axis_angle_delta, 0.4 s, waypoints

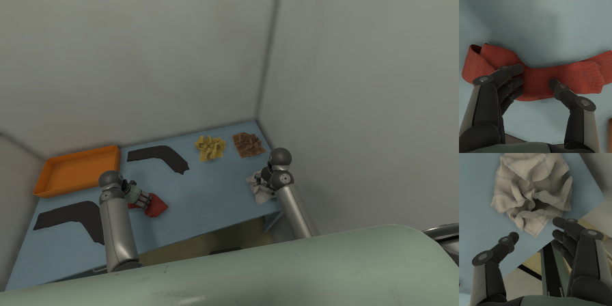R 423 -235 905, 2 1 -100, -57 -82 -1, 57, tips 0 -38 145, 23 37 147, 0 37 147, -23 37 147. L 467 377 822, -2 -4 -100, 32 95 -4, 43, tips 0 32 145, 23 -29 147, 0 -29 146, -23 -28 146. Base. Head -9 54. Camera 125 -11 1625, 57 -9 -81, -15 -99 0

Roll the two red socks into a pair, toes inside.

right position: 0.0 0.0 0.0; gripper: 5.7; index: 0.0 0.0 0.0; middle: 0.0 0.0 0.0; ring: 0.0 0.0 0.0
left position: -0.3 -0.5 -0.2; rotation: 0.07 0.07 -0.99 0.7; gripper: 6.1; thumb: 0.0 1.2 0.0; index: 0.0 -0.6 0.0; middle: 0.0 -0.7 0.0; ring: 0.0 -0.7 0.0
base: 0.0 0.0 0.0
